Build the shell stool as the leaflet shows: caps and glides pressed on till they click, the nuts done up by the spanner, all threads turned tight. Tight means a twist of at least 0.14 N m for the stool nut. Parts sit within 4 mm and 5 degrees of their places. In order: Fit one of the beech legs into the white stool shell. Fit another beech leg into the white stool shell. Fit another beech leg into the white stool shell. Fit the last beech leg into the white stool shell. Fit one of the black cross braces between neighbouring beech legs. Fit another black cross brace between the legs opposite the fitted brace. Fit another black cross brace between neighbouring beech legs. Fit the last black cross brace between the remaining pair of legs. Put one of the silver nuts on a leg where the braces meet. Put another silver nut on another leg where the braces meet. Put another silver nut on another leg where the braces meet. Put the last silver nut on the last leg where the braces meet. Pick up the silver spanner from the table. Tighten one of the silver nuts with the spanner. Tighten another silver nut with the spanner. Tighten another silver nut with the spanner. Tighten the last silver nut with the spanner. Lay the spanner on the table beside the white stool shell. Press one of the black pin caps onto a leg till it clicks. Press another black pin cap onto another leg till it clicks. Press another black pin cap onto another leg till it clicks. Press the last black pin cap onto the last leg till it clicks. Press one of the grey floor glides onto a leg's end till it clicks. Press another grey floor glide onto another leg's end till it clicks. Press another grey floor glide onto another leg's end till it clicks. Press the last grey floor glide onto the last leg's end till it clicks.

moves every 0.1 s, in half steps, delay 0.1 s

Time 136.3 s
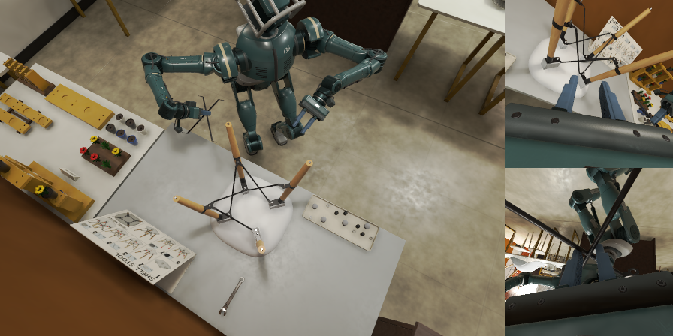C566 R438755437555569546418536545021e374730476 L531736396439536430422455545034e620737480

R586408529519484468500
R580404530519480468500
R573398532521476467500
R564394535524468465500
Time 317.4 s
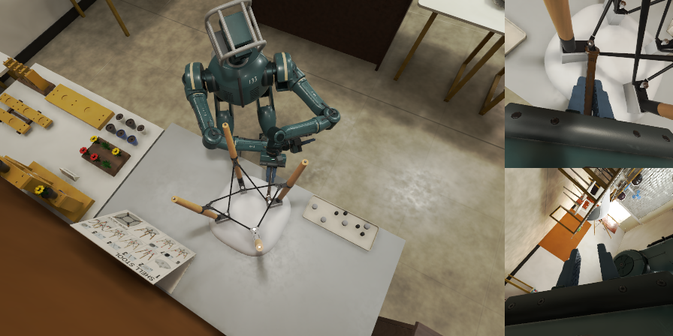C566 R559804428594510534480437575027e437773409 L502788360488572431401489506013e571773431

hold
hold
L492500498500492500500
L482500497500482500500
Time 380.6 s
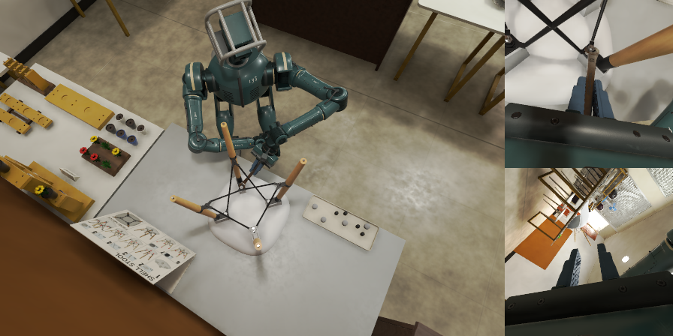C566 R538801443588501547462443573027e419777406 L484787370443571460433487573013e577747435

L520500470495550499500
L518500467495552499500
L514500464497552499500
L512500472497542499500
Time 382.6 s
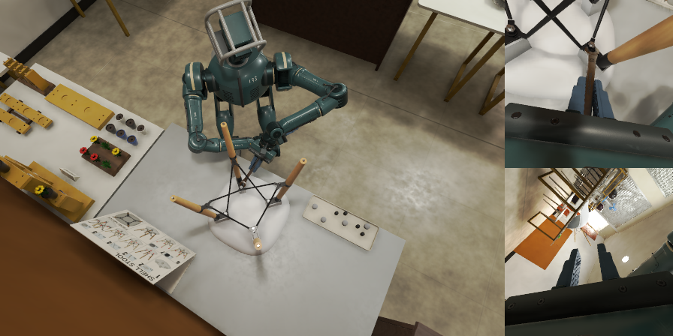C566 R538801443588501547462443573027e419777406 L482787375453571448419489558013e573737435

L477498508500470500500
L474500508500466500500
L477498504501468502500
L480500502499474503500
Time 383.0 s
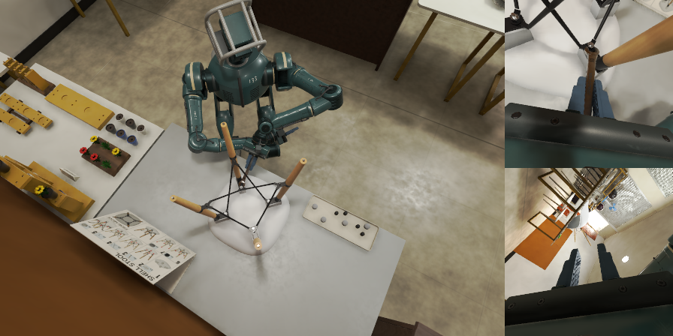C566 R538801443588501547462443573027e419777406 L476787377468571437407489534013e564734430

L489502497499484503500e472490488
L497502495e489492497
L507498492500508500500e513502506
L516498491500520500500
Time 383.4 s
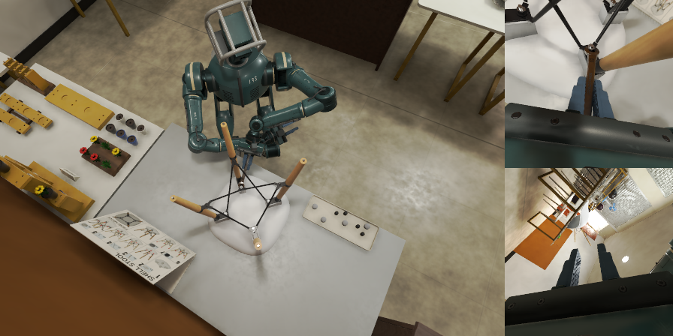C566 R538801444588501547462443573027e419777406 L475787376472571435405488528013e562733429

L525498488502534499500
L530498485502544499500
L529498483499546498500
L530498480496548498500
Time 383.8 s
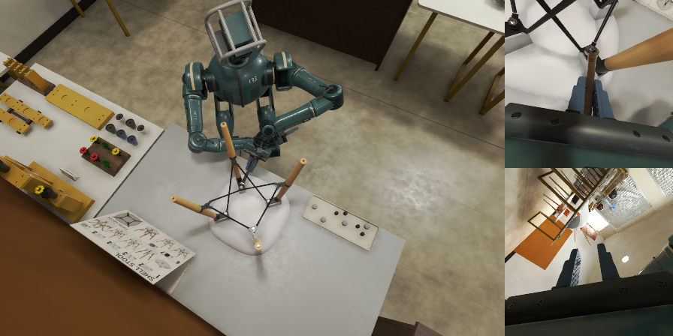C566 R538801443588501547462443573027e419777406 L480787373454572447417487554013e573738435

L526498478496548498500
L523498475497546499500e513560495
L521498472497548499500
L520500470496552500500
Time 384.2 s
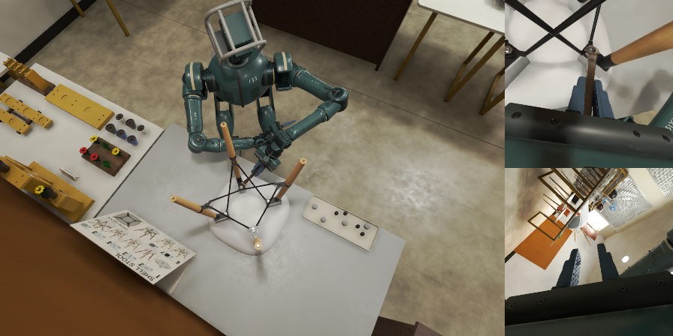C566 R538801443588501547462443573027e419777406 L486787368438572467442488581013e576750434

L516500468495552499500
L512500468496550498500
L510500478497536499500
L511500496
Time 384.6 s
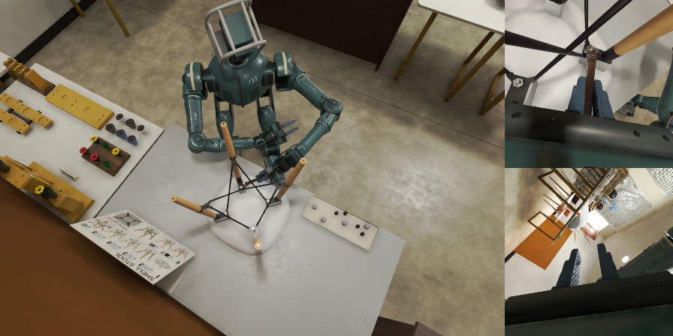C566 R538801443588501547462443573027e419777406 L490787361431572492477489597013e568756427

L509500516497490499500
L499498535499462498500
L488498544500448500500
L482498540500446500500
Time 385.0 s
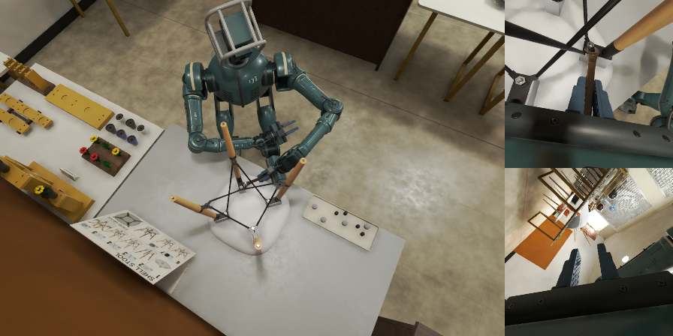C566 R538801443588501547462443573027e419777406 L490787366433572480463490592013e577753434

L477500536500446500500
L474502531501446502500
L470502524503448501500
L473502513503458501500
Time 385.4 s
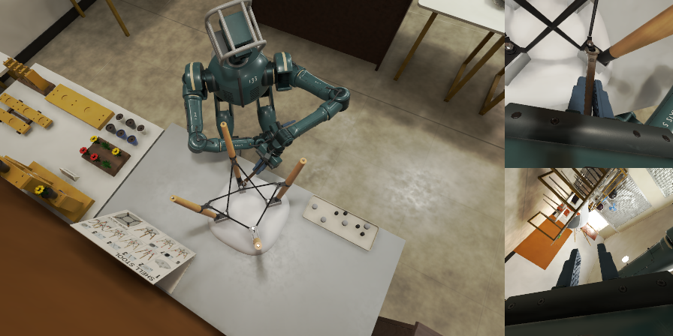C566 R538801444588501547462443573027e419777406 L485787374445571456430490570013e577742437

L485500506501476502500
L498500501
hold
hold
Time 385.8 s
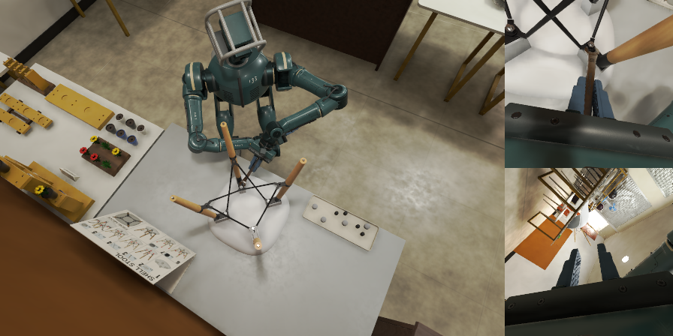C566 R538801443588501547462443573027e419777406 L482787375452571449420489559013e575740436

L490500506500486500500
L478498510500472500500
L472498511499466498500
L474500508500466500500
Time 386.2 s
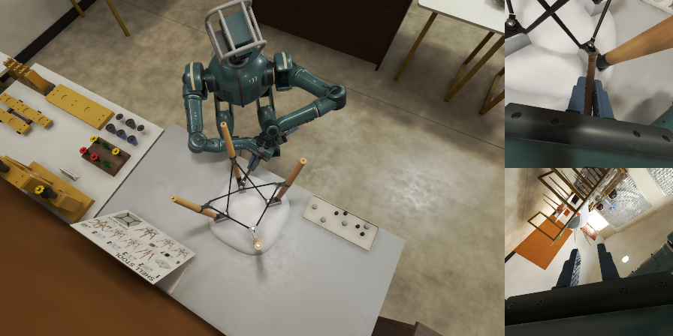C566 R538801443588501547462443573027e419777406 L479787376460571443413489547013e569737432

L479500503499470503500
L480500502499474503500
L487500498500482500500
L496500493
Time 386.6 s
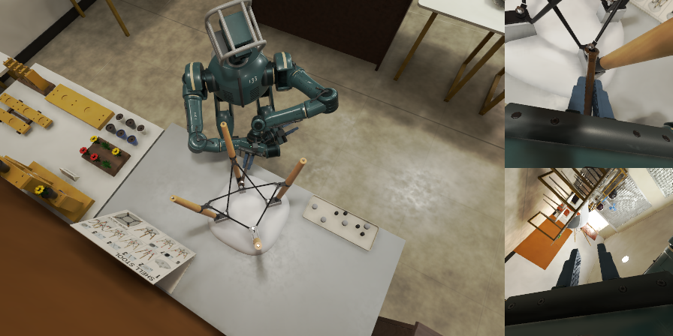C566 R538801443588501547462443573027e419777406 L474787377473571435404488527013e561736427

L507500492501508502500
L516500491500520500500
L526500490500534500500
L533500486500546500500
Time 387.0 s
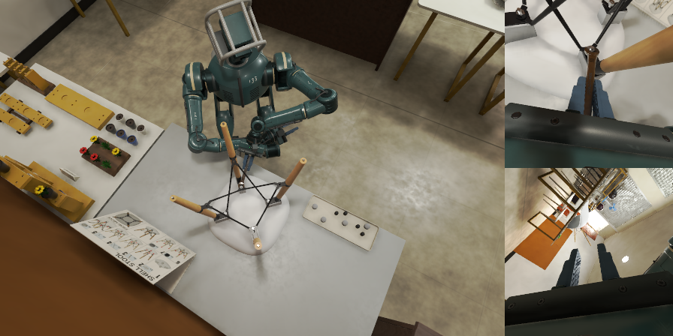C566 R538801444588501547462443573027e419777406 L476787375467571438407488536013e567738431

L534498483499550498500
L530496480498548497500
L526498478496548498500
L523498475496548498500e513548499
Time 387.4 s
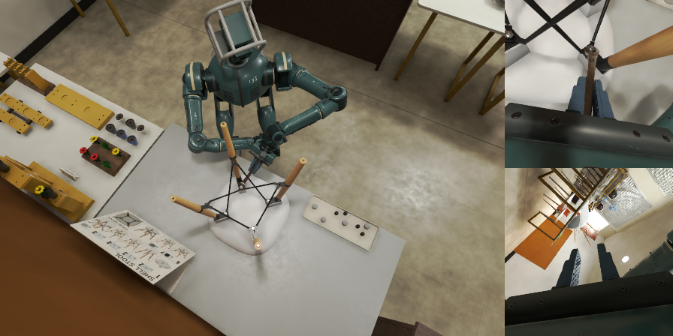C566 R538801443588501547462443573027e419777406 L483787371446572456428488568013e576745436

L523498471497550499500e500556488
L521500467497552499500e482550476
L516500468495552499500
L512500465495552499500
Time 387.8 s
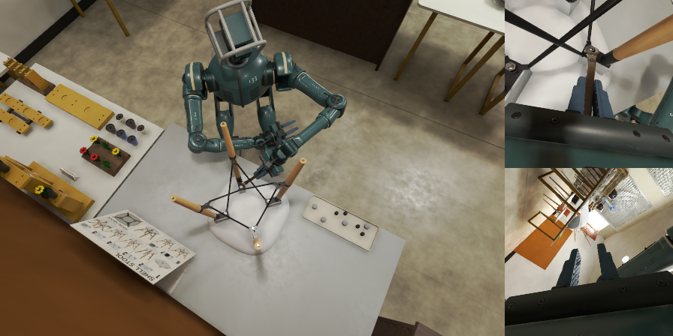C566 R538801443588501547462443573027e419777406 L488787365433571480461488591013e573756431

L510500478497536499500
L512500497
L511500519497486499500
L498498536499460498500
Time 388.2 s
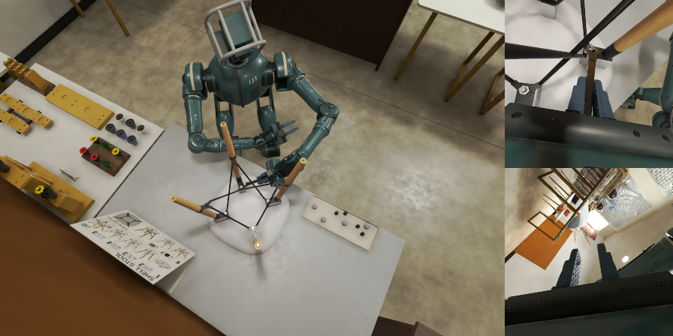C566 R538801443588501547462443573027e419777406 L491787362431572492479490597013e571757429

L485498543500446500500
L479498540500446500500
L477500536501446502500
L473502529501446502500
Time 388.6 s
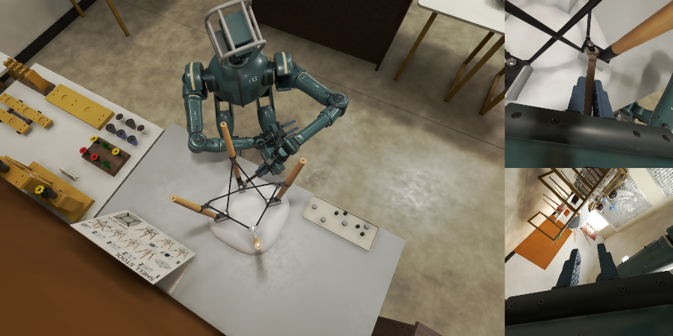C566 R538801443588501547462443573027e419777406 L488787370439572466444490582013e579749437

L472502523503448501500
L474502515501458502500
hold
L497500499500494500500
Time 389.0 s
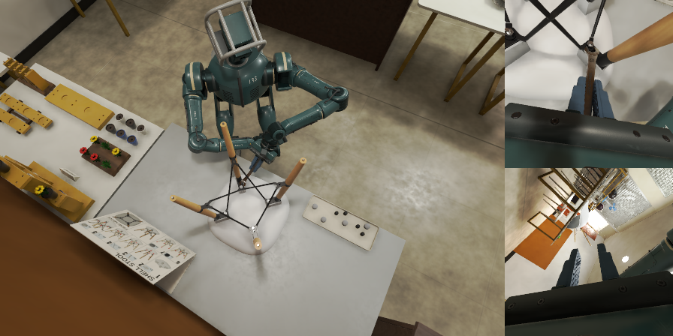C566 R538801443588501547462443573027e419777406 L482787375452571448420489560013e576743435

hold
hold
L491500505500488500500
L479500512500474500500
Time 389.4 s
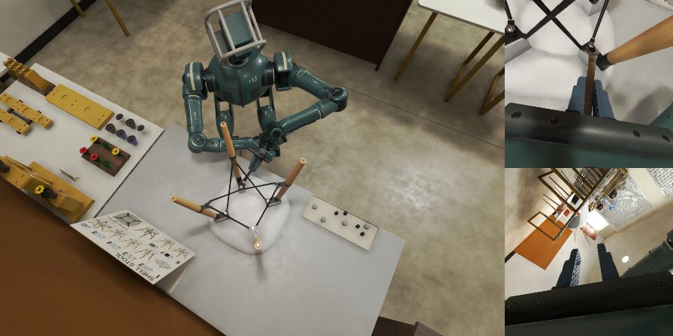C566 R538801443588501547462443573027e419777406 L482787375453571448419489558013e574743435

L475500512500468500500
L474498508500466500500
L477498504501468502500
L482500501499474503500
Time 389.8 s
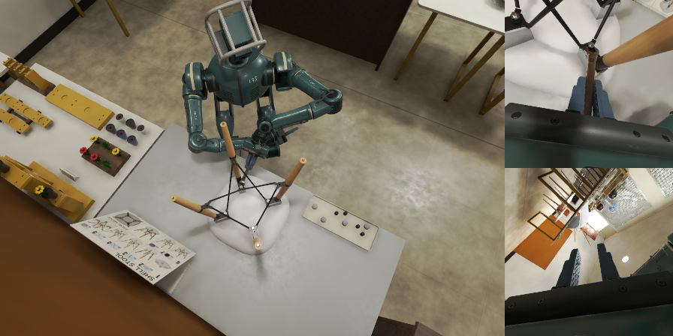C566 R538801443588501547462443573027e419777406 L476787377467571438407489536013e565740429

L489500497499484503500
L497502495
L505500493500506500500
L516498491500518500500
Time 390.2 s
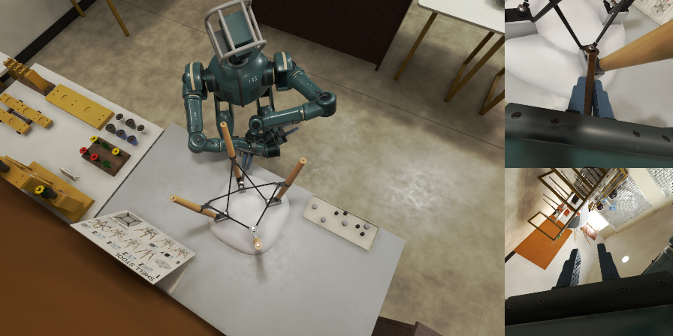C566 R538801443588501547462443573027e419777406 L475787377473571435404488527013e563740427

L525496488502534499500
L532496484501546497500
L533498481499550498500e547512533
L532500479497550499500
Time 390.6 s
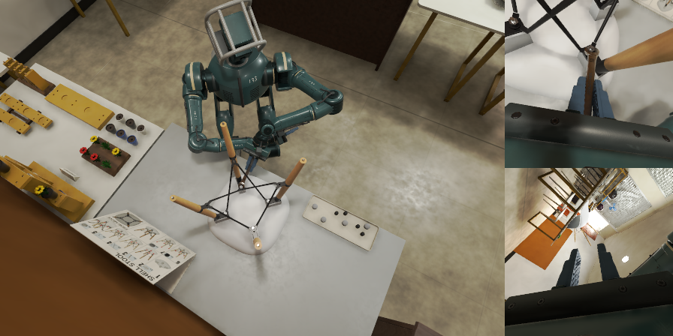C566 R538801443588501547462443573027e419777406 L480787374455572447417487554013e574743434

L528498477496548498500
L525498474496548498500
L523498471496550498500
L521500467495552499500
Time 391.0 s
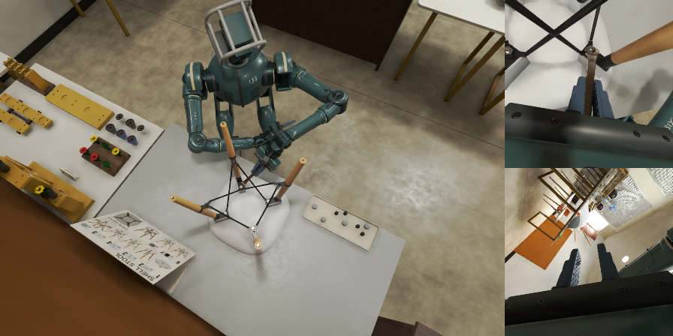C566 R538801443588501547462443573027e419777406 L486787368438572468444488582013e576752434

L517502465496552500500
L512500465497550499500
L512500481497532499500
L512500500
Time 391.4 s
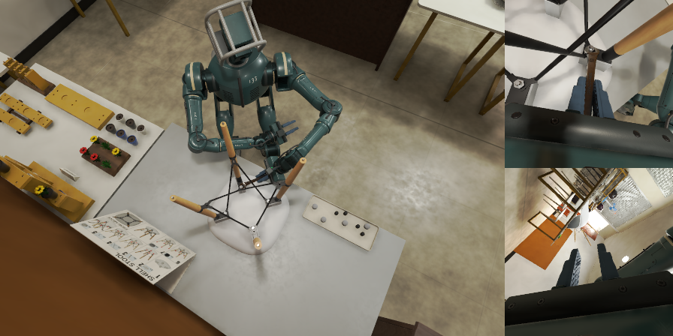C566 R538801443588501547462443573027e419777406 L490787361430571493479488597013e568757427

L509500520497482499500
L496498537499458498500
L485496543499446498500e549456546
L481498539500446500500e529442534
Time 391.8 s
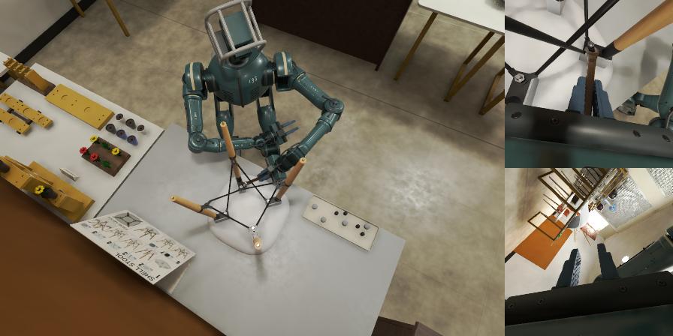C566 R538801443588501547462443573027e419777406 L490787367434572479460490591013e577752435

L476500535501446502500
L475502528501448502500
L469502522503448501500
L476504514501460502500e476478486
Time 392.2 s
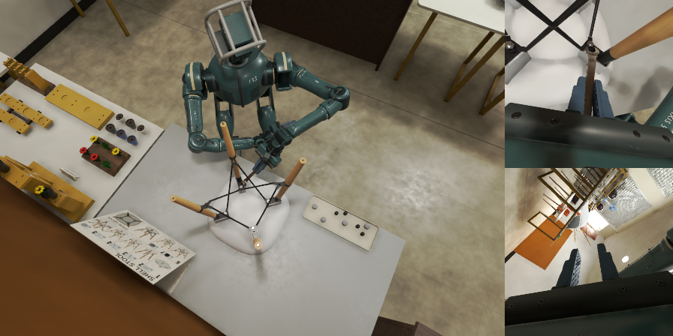C566 R538801443588501547462443573027e419777406 L484787374446571455428490569013e576740437

L487500505500480500500e490500490
Le498504497
hold
hold
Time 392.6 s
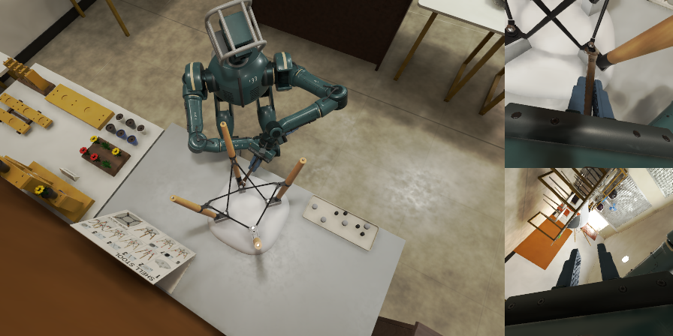C566 R538801444588501547462443573027e419777406 L482787375453571448420489559013e575740436

L490500506500486500500
L477502513498472501500
L472500511498466501500
L474498508501466502500
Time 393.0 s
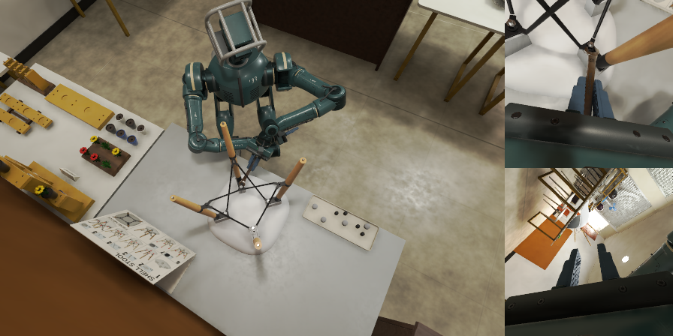C566 R538801443588501547462443573027e419777406 L479787377460571442412489547013e569738432

L477498504501470502500
L480502502499474503500
L489502497499484503500
L497502495e489494497
